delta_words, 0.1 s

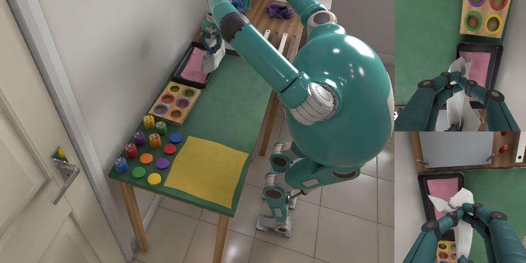R 113 836 1322, -7 100 2, 94 8 -32, 0, tips 0 -2 145, 12 11 145, -12 9 147. L 65 839 1188, -7 100 3, -94 -7 33, 0, tips 0 5 143, 12 -6 145, -12 -1 144. Base. Camera 1009, 1 76 65, 100 -1 0

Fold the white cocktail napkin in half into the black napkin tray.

R left 5 down 2 away 8 tipaway 1 open 1t500531476i500479490m500472484 L left 5 down 2 away 7 tipaway 0 open 1t500475483i500522487m500519488
